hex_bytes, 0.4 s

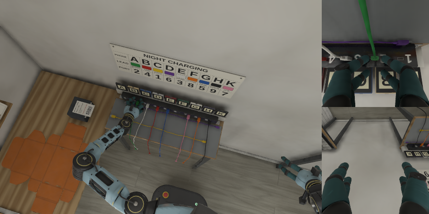R 552 997 93, 16 82 55, -96 0 28, 112, tips 19 -66 131, 19 66 131, -19 66 131, -19 -66 131. L -144 1317 498, 24 51 83, -96 -1 28, 25, tips 19 20 131, 19 -21 131, -19 -20 131, -19 20 131. Base. Camera 2227, 0 94 33, 100 0 0

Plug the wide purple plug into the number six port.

8008008008008008000008008008008008008008008008008008008007648126527AF84B7BAC75800800800800800800800800800800800800800800800
